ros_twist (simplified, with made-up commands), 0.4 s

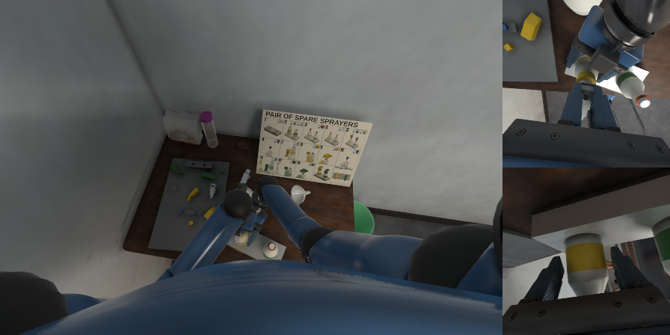R 299 11 70, -58 49 -65, -63 -78 -2, 72. L 300 11 191, -1 2 -100, -36 -93 -1, 17. Base. Camera 94 -6 990, 47 -5 -88, -10 -100 0

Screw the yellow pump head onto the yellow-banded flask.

right_twist: {linear: {x: 0.057, y: -0.044, z: 0.060}, angular: {x: 0.00, y: 0.00, z: 0.00}}
right_gripper: {position: 0.072}
left_twist: {linear: {x: 0.000, y: 0.000, z: 0.000}, angular: {x: 0.00, y: 0.00, z: 0.00}}
left_gripper: {position: 0.000}
cmd_vel: {linear: {x: 0.000, y: 0.000}, angular: {z: 0.000}}
